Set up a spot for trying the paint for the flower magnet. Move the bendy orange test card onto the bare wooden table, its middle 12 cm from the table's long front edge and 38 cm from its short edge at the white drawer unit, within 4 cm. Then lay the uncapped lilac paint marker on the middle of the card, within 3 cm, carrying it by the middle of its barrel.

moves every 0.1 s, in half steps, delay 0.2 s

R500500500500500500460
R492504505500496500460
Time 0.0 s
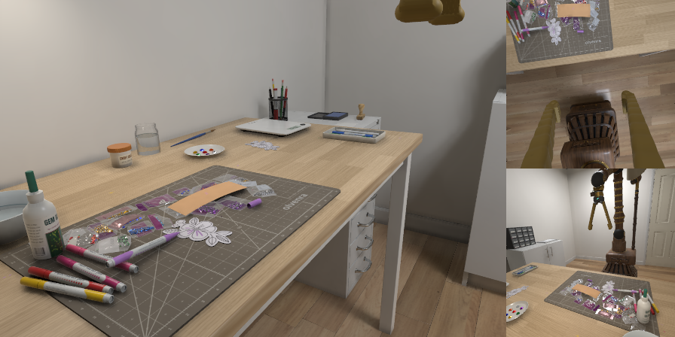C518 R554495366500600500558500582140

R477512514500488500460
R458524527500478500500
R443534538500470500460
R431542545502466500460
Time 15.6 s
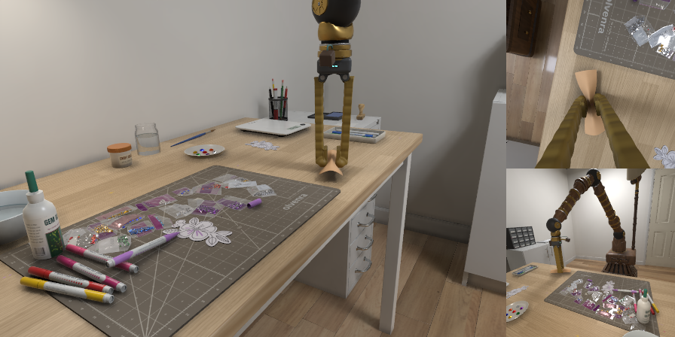C518 R544563451500600500404500527016

R523500552500528500500
R519502541500528500500
R514508531502528500500
R510514523502524500500
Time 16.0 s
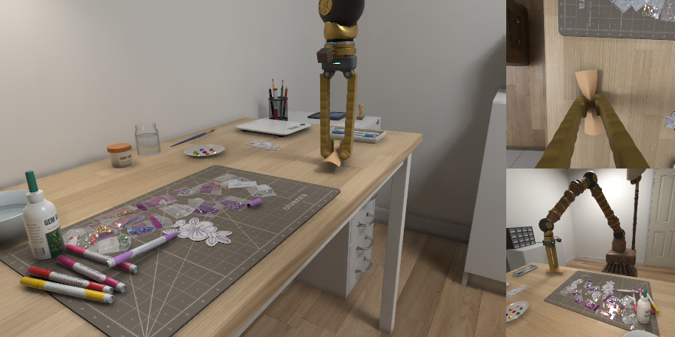C518 R548563461500600499411500545016

R505514510500514500500
R500510502
R500504500502500498500
hold
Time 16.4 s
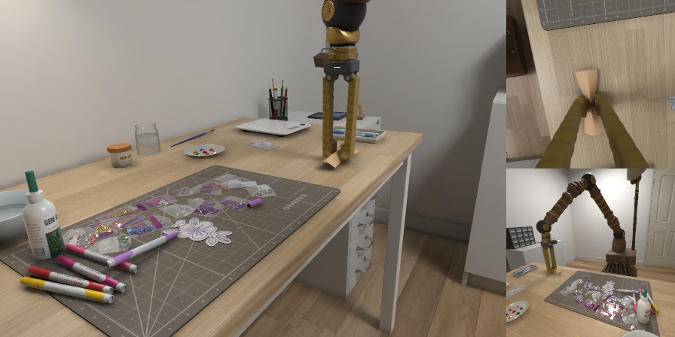C518 R550566465499600499418500557016

hold
R500500500500500500540
R500502500500500500540
R500500500500500500540
R500500498500500500540
R500502500500500500540
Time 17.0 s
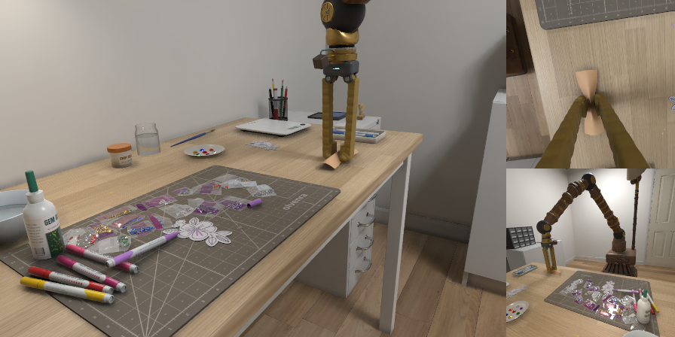C518 R550566465500600500418500557016

R500500500500500500537
hold
hold
hold
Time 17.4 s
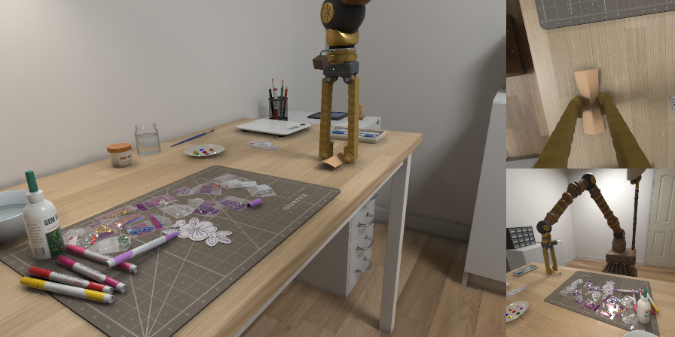C518 R550567465500600500418500557041

hold
R498496500
R498482500
R498464498
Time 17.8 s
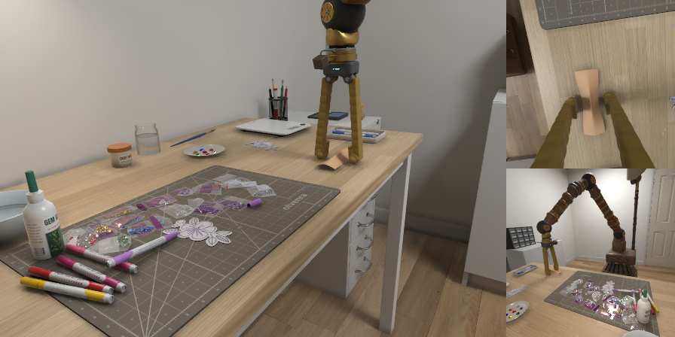C518 R550566465500600500418500557062

R491442489
R479428479
R463428459
R448444440
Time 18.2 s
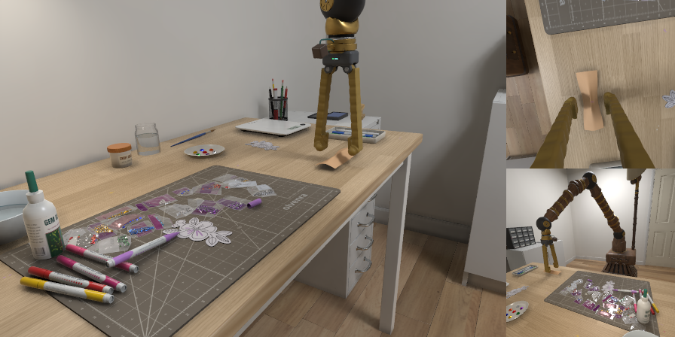C518 R549559464500600500418500557062

R437466428498500500500
R431486425498500502500
R427496423496500504500
R427500421
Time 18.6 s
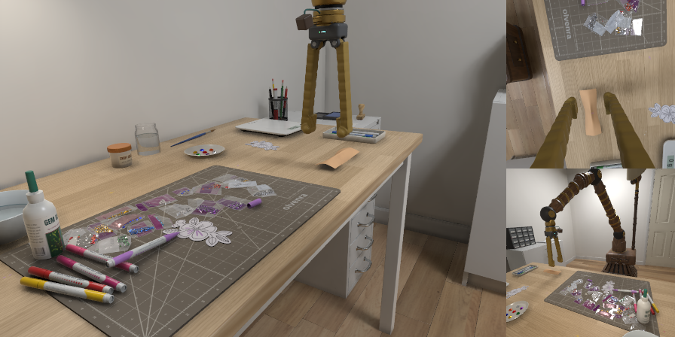C518 R536546450500600500418500557062

R429500421496498502500
R429498421496498504500
R427500421
R427500421496498504500
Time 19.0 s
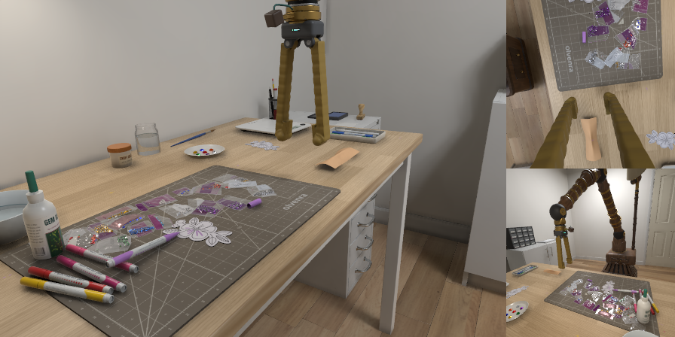C518 R520546432499600499418500557062

R429500421494498504500
R429498421
R429498423496500504500
R429500423496500504500
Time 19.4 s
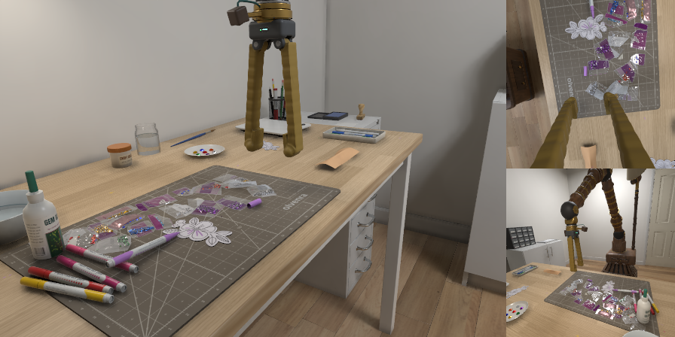C518 R506546416498600497417500556062

R427500421494498504500
R427500421
R429500423496500504500
R429500423496500504500
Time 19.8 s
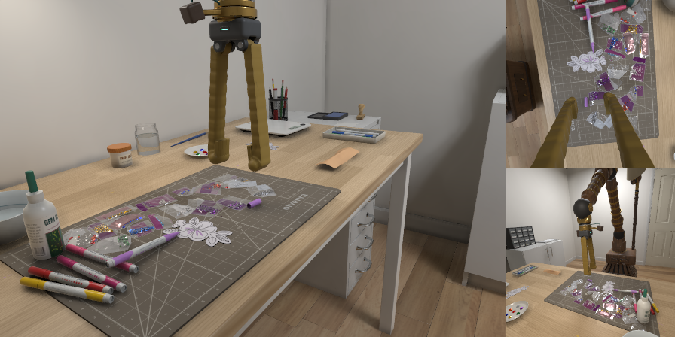C518 R490546398497600495417500556062

R427500423496498504500
R429500423496498504500
R438502432496500504500
R448504442496500504500
